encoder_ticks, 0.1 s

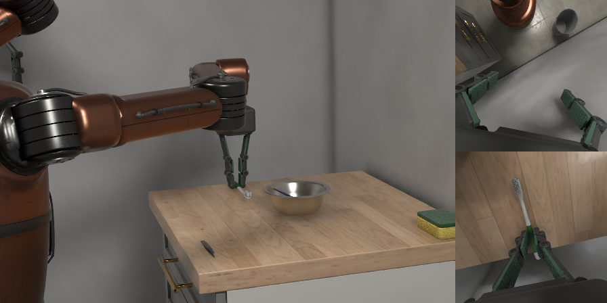R joints 89 40 -67 64 88 -93 -3, 770 -196 22, 0 0 -100, -71 71 0, 14. L joints 140 -7 106 110 56 98 104, 516 349 275, 0 0 -100, 0 100 0, 138. Torso joints 303. Camera -804 -1121 480, 84 50 -21, 51 -86 -4
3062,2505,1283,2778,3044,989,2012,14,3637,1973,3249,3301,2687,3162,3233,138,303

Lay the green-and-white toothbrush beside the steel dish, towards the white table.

3063,2504,1283,2776,3045,988,2011,0,3637,1973,3249,3301,2687,3161,3233,138,303
